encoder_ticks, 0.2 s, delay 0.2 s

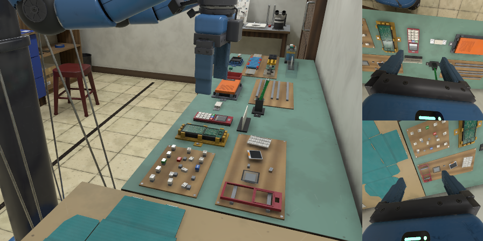R joints -22 24 90 0 -114 22, 530 -34 261, 0 0 -100, 0 100 0, 94. L joints 27 3 109 0 -112 -27, 407 381 207, 0 0 -100, 0 100 0, 94. Torso joints 845. Base. Camera 704 -588 440, -36 83 -42, 91 40 2
1797,2321,3073,2049,751,2300,94,2355,2088,3283,2047,774,1740,94,845,0,0,2048

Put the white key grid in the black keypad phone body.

1795,2321,3071,2047,751,2301,94,2357,2088,3281,2048,774,1739,94,845,24,107,2063
